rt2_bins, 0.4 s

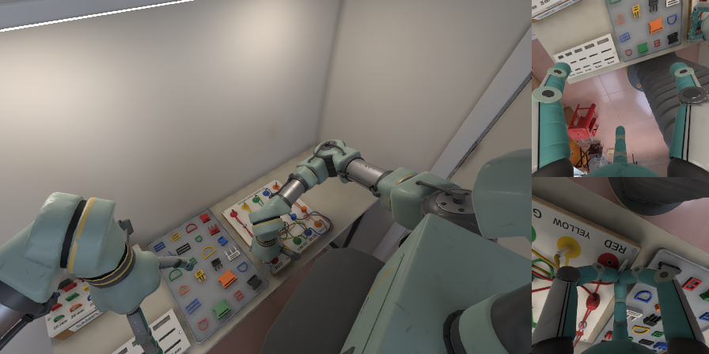R 368 -115 783, 0 0 -100, 31 95 0, 3, tips 0 -12 132, 4 4 132, -9 5 132. L 405 172 1070, 0 0 -100, 0 -100 0, 142, tips 0 82 147, 71 -41 147, -71 -41 147. Base. Camera 159 149 1537, 43 -54 -73, -78 -62 -1

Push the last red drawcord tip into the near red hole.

0 122 128 125 128 128 128 255 128 128 128 128 128 128 128 128 128 128 128 128 128 128 128 0 128 128 128 128 128 128 128 128 128 128 128 128
